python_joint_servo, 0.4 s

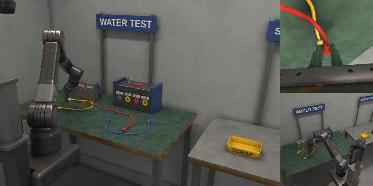R joints -26 48 73 29 58 -97, 558 281 79, -12 40 -91, -96 -30 -1, 17. Torso joints 433. Base. Camera -797 -866 712, 87 37 -32, 40 -92 2
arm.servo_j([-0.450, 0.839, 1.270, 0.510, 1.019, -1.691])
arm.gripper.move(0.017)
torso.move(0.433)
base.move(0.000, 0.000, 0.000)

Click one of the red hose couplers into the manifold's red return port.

arm.servo_j([-0.483, 0.843, 1.263, 0.465, 0.791, -1.162])
arm.gripper.move(0.000)
